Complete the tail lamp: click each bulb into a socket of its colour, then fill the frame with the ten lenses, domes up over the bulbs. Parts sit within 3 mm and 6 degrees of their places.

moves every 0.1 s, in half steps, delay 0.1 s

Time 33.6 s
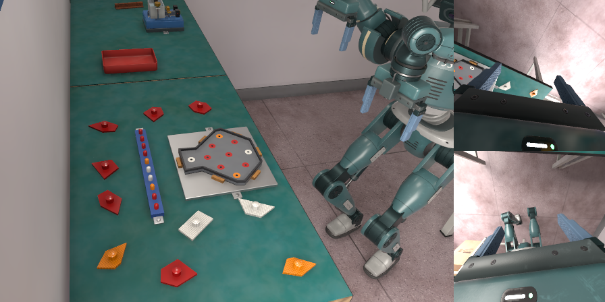C540 R583616523500600499447500585110e594576596 L601627435500600500553500415110e675585430

hold
B502500499
B509500497
B518501494
B528501491
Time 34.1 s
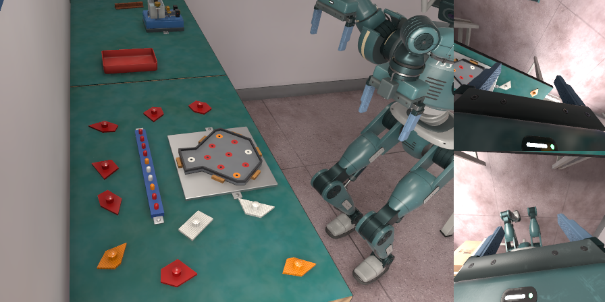C540 R580616522499600499448500586110e591576594 L597627434500600500552500415110e671585428

B536501488
B544501485
B550501483
B556501481
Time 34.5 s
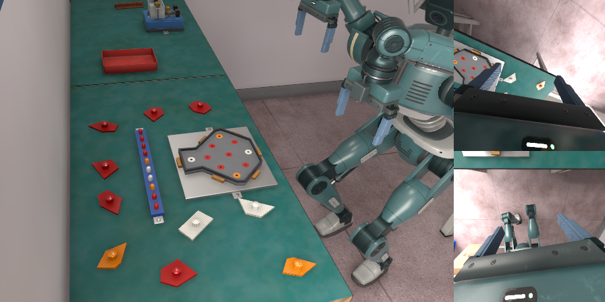C540 R564616516499600499452500588110e579576589 L577627428500600500548500412110e651585419

B561501479
B566501478
B568501477
B569501476
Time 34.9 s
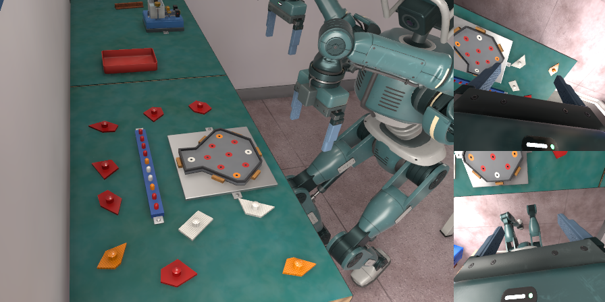C540 R539616509500600499458500591110e559576581 L547627420500600500543500410110e620585407

B570501476
B570501476
B568502477
B564502479
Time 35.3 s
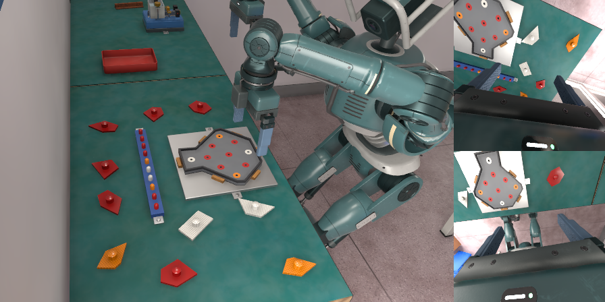C540 R512616504500600499464500593110e536576574 L513627414500600500536500407110e585585396

B559501480
B555501481
B549501483
B541501486
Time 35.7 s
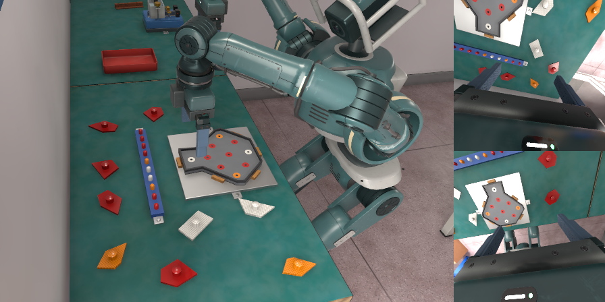C540 R492616501500600499469500595110e522576570 L489627412500600500531500405110e563585390

B534501489
B525501491
B516500494
B507500497
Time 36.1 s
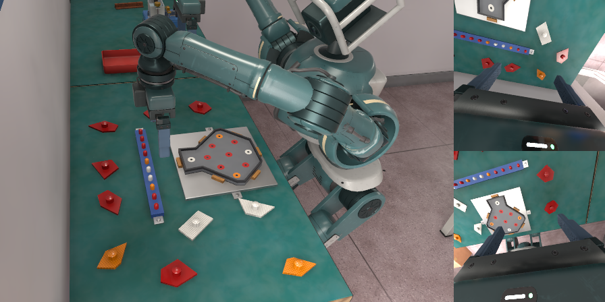C540 R480616500500600500472500596110e511576568 L473627410500600500528500404110e545585386

hold
hold
hold
hold
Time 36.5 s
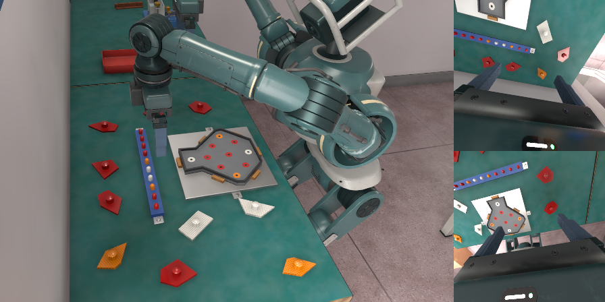C540 R480616500499600500472500596110e510576567 L473627411500600500528500404110e543585386

R499512520500500500460 L498522501500494500460
R499524541500500500460 L496546501500486500460
R495536564500500500460 L493572505500478500460
R495544579500500500460e513540570 L491586506500474500460
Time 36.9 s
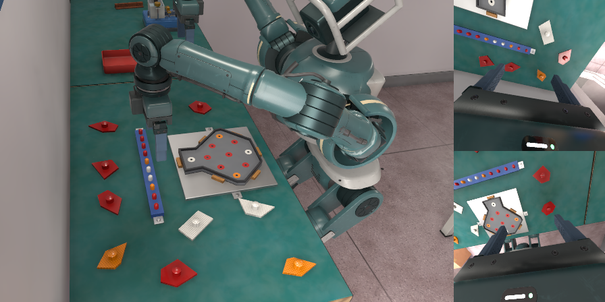C540 R479620506499600499472500596093e510578572 L472633411500600500534500406092e543586385

R497550589500500500460e519548576 L491598506500470500460
R496554594500500500460 L491602506500468500460
R496554594502498499460e513580577 L493604505500468500460e483526496
R495554592502498499460 L493600505500470500461e482524498
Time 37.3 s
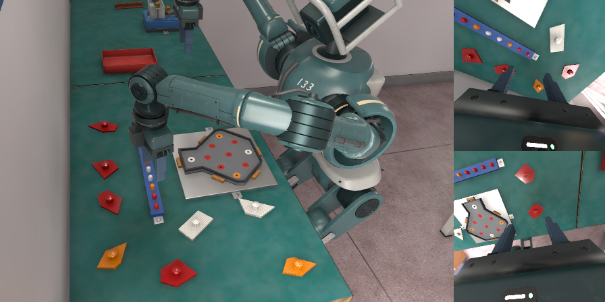C540 R478631525499600499472501596057e513589588 L470655412500600500555500416056e540592382

R494554593 L495592504500472500500e480526499
R495552592 L496580501500474500500e483532494
R497548585 L498558501498482501500e488532492
R496542572e525576535 L500534500501490502500e494524490
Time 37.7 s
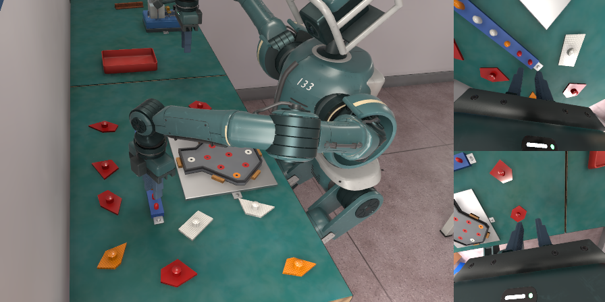C540 R477644547500600499472500596022e521611605 L469675413500600500571499430022e535600381

R496530555 L500514500501496502500e498512494
R498520539
R499510520
hold
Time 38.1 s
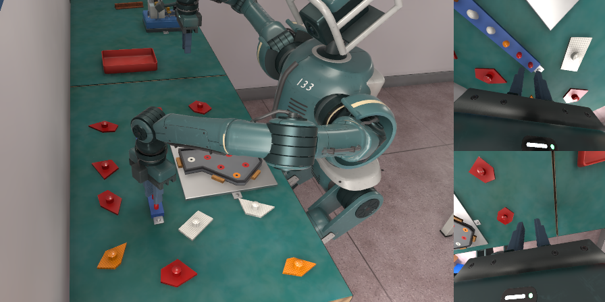C540 R477649556500600500472500596022e524621608 L470676413500600500572500431022e535601380

L500500500
hold
hold
L503526503
L509550505
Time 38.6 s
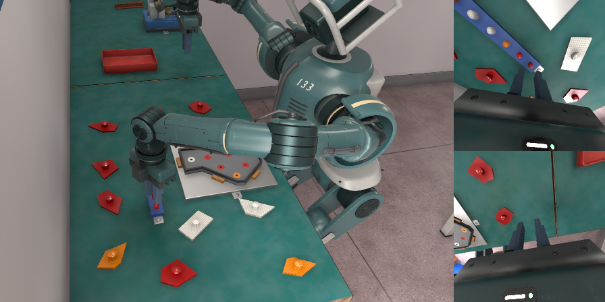C540 R477649556500600500472500596022e524621608 L469677413499600500572500431022e534602380

L507548502
L502526499
L500512500
hold
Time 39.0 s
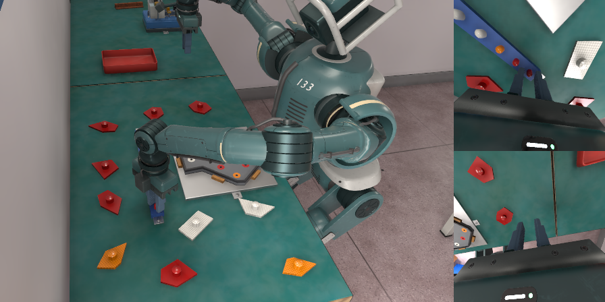C540 R477649556500600500472500596022e524621608 L471685413500600500572500431022e533605380

hold
L500498500500500500478
hold
hold
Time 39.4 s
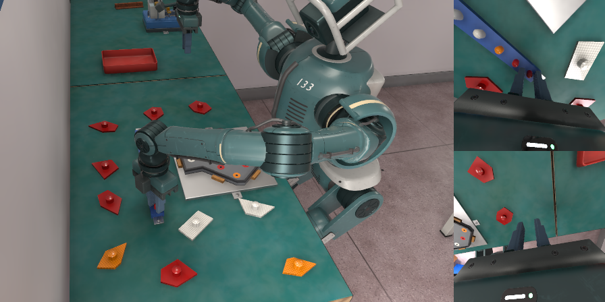C540 R477649556500600500472500596022e524621608 L471685413500600500572500431012e533605380

hold
hold
hold
L500480500
L503460503
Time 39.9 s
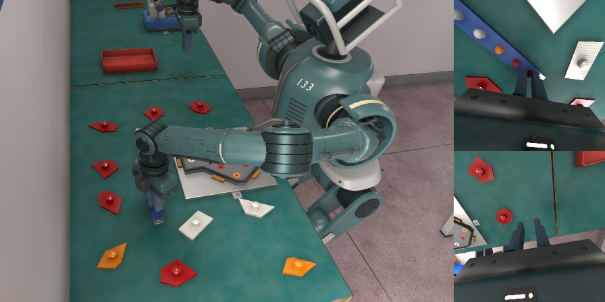C540 R477649556500600500472500596022e524621608 L471685413500600500572500431011e534604380

L517446517
L535446535
L550462551e519460505
L562482564
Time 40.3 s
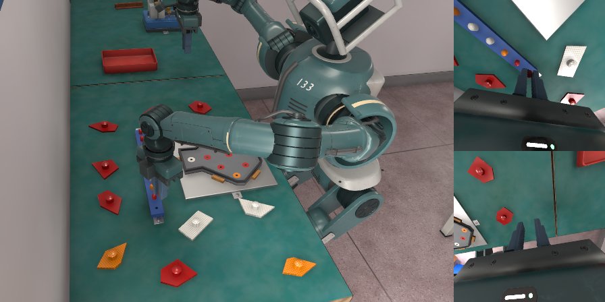C540 R477649556500600500472500596022e524620608 L476674419499600500572500431011e538597380

L568494570
L569500567
L568500570e505474517
L568502570e501472525
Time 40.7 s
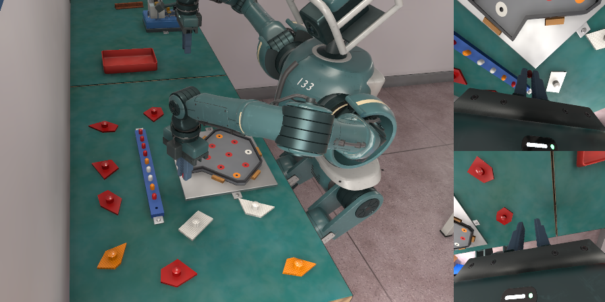C540 R477649556500600500472500596022e524620608 L490673433500600500572500431011e540592382

L568502570
L567506566
L557516557
L546526546
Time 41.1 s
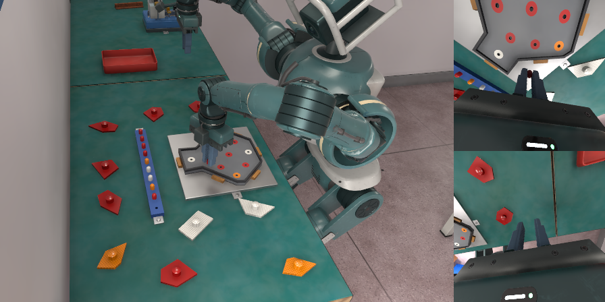C540 R477648556500600500472500596022e524620608 L505674447500600500572500431011e538587388

L529528530
L511522513
R500500500 L503514503e495498509
hold
